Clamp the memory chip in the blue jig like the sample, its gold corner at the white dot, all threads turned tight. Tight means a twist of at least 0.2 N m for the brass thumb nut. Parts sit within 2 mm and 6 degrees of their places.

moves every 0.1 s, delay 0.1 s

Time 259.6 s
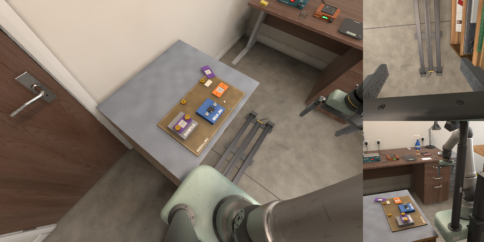C563 R620623308500600500423500564110e563519255

hold
B505500500
B518500500
B533500500
B540500500
B536500500
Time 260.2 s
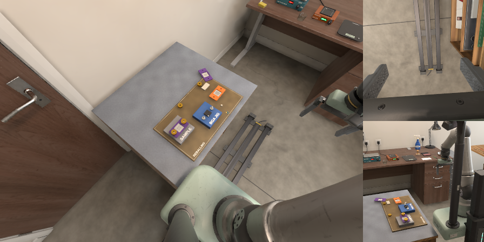C563 R620623308500600500423500564110e561519253

B522500500
hold
hold
hold
hold
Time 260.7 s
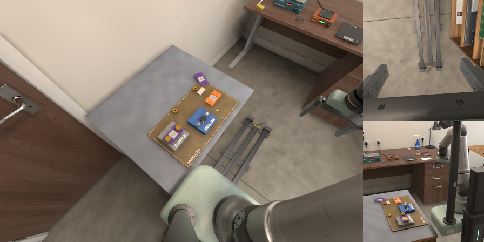C563 R620623308500600500423500564110e563519255

hold
hold
hold
R497505502
R492510504500501500500
R482516510
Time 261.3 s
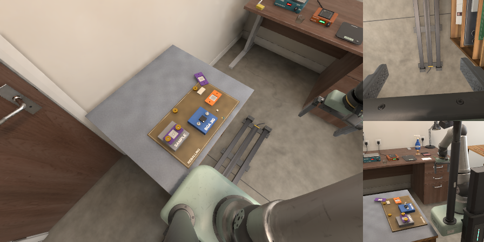C563 R619625309500600500423500564110e563519255

R472520515500502500500
R465522519500503500500
R461522520500503500500
R460522521500503500500
R460522521500503500460
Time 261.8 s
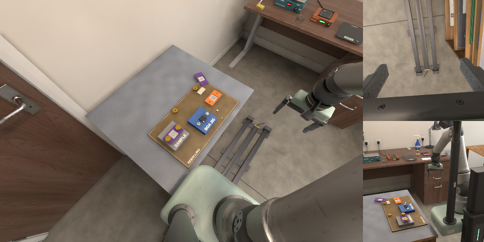C563 R600637319500600500427500568110e560521262

R460521521500503500460
R460521521501503500460
R460522521501504500460
R460522521500504501460
R460523522500503501486
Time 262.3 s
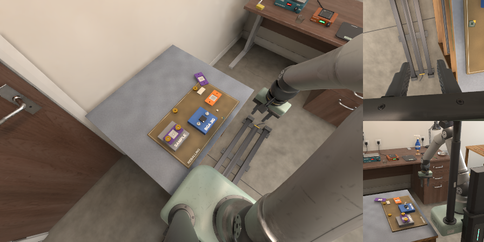C563 R578649331500600500431500573029e556525273

R461524521500503500500
R463525520500503500500
R465526519501503500500
R471526516
R478524512500501500500
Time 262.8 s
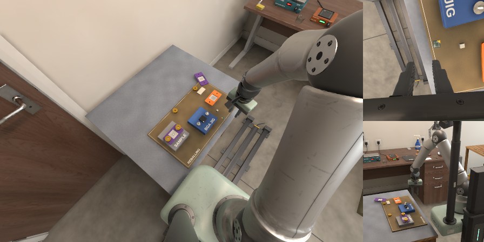C563 R559663342500600500435500576026e549533287

R487518506500501500500
R494512503
R499506501
hold
hold
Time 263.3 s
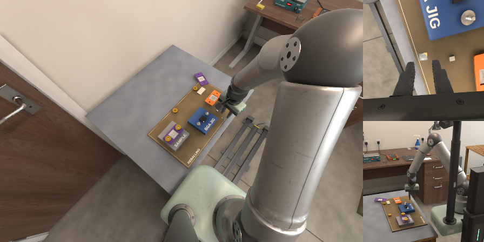C563 R555669343500600500436500577026e547536292

hold
R500503500
R500508499500499500500
R499513499500498500500
R499515499500497500500
R500515500
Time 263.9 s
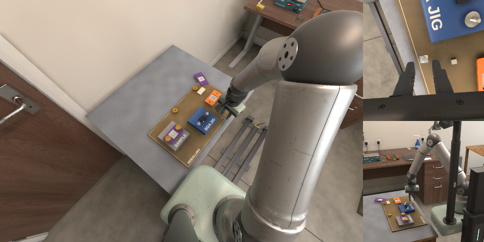C563 R555673343500600500435500576026e548538294

R500513500500499500500
R500510500
R500506500
hold
R500503500
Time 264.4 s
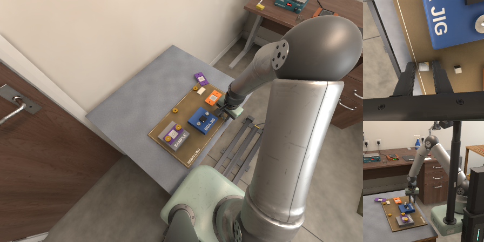C563 R555678343500600500433500574026e548541298

R500503500500500500497
hold
R500503500500500500497
hold
R500503500500500500497
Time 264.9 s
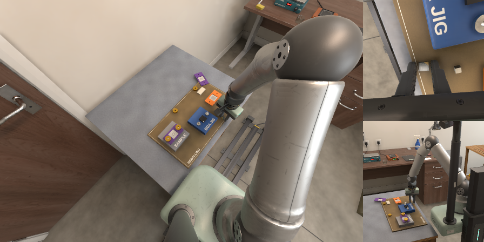C563 R555678343500600500433500574022e549541298

hold
R500503500500500500497
hold
R500503500500500500497
hold
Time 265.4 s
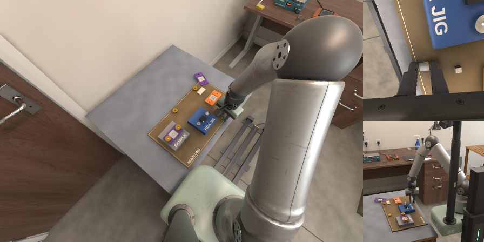C563 R555678343500600500433500574016e549541298

R500503501500500500497
hold
hold
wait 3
R499497500
R498489499500497500500
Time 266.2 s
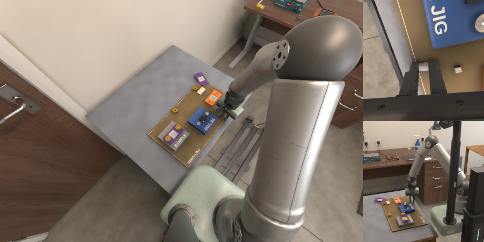C563 R555678343500600500433500574015e548541298

R492480498500485500500
R484475497500471500500
R477477497500460500500
R474482495500454500500
R473487495500451500500
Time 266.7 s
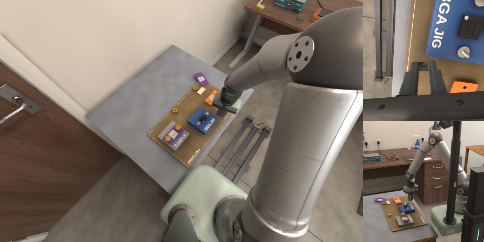C563 R545667341500600500403500526015e549534289

R472490495500450500500
R472492495500451500500
R473495495499452500500
R476498496499458500500
R480501497500466500500
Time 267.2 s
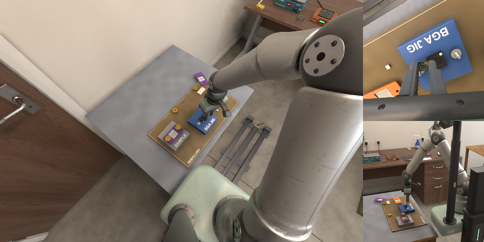C563 R532663339500600500416500446015e550532287

R487504497500477500500
R493506499500487501500
R497504500500495501500
R500501500500499500500
hold
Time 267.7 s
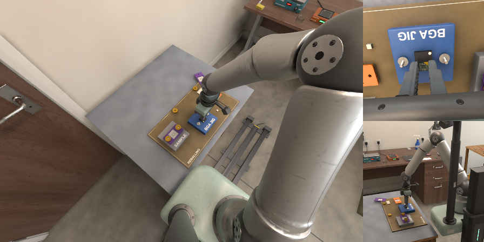C563 R527664338500600500437500422015e550534289

hold
R500503500
R500505500
R500508500
R500510500
R499510500
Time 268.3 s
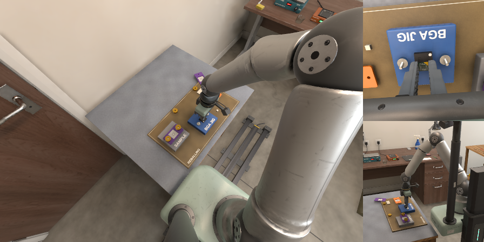C563 R527667338500600500437500423015e550535291

R499509500
R500506500
R501503500
R500501500
R500501500
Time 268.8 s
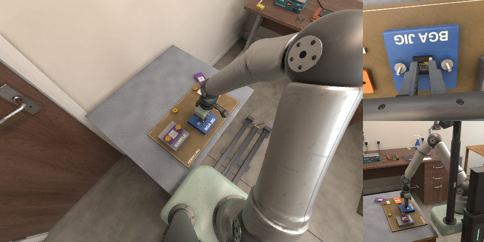C563 R527670339500600500437500423015e549537293

hold
hold
R500501500500500500506
hold
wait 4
R501495500
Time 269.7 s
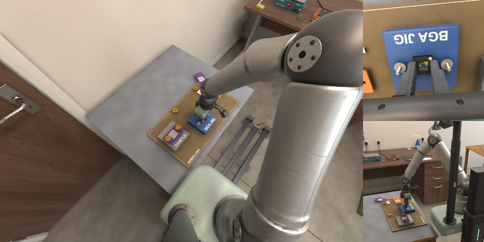C563 R527670339500600500437500423021e549537293

R501488502500501500500
R500480511500503500500
R500477523500504500500
R501483537500507500500
R502492546500509500540
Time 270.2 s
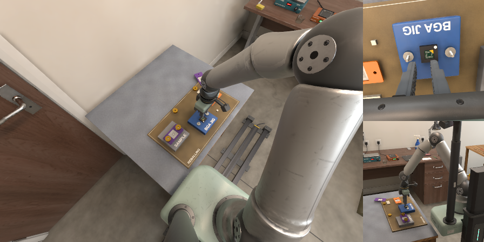C563 R527662346500600500433500426021e550536292

R502499550500510500540
R502501551500510500534
R502503551500510500500
R502505551501510500500
R502507550501510500500
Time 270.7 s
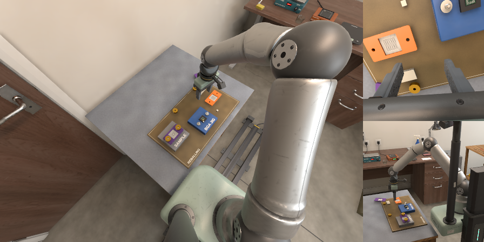C563 R528662373500600499420500440062e550550306

R502508550500510500500
R502510550500510500500
R502511548501510500500
R501512541501508500500
R501513533501506500500
